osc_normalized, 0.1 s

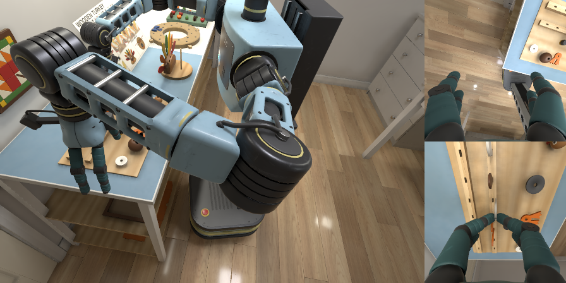R 515 -70 903, 4 12 -99, -97 26 -1, 0, tips 19 -7 131, 19 9 131, -19 38 131, -19 -38 131. L 420 344 1072, 0 0 -100, 0 -100 0, 112, tips 19 66 131, 19 -66 131, -19 -66 131, -19 66 131. Base. Camera 258 643 1468, -13 -64 -75, -99 11 8

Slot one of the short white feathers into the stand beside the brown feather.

[-0.111, -0.054, 0.064, -0.058, 0.014, 0.000, 1.00, 0.000, 0.000, 0.000, 0.000, 0.000, 0.000, 0.000, 0.000, 0.000, 0.000, 0.000, 0.000, 0.000, 0.000, 0.000, 0.000, 0.000, 0.000, -1.00, 0.000, 0.000, 0.000, 0.000, 0.000, 0.000, 0.000, 0.000, 0.000, 0.000, 0.000, 0.000, 0.000, 0.000, 0.000]
